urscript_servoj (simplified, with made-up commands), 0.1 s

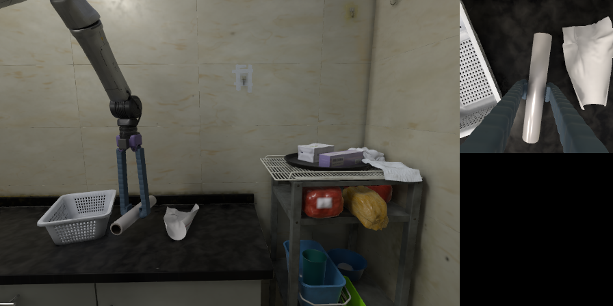R joints 56 50 93 1 35 -3, 471 -639 93, 2 -2 -100, -81 -59 -1, 46. Torso joints 208. Camera -461 -223 489, 69 -71 -17, -72 -69 -1
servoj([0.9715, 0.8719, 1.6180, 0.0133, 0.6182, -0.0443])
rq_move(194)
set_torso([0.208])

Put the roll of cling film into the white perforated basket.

servoj([0.9650, 0.8041, 1.5972, 0.0113, 0.7115, -0.0354])
rq_move(198)
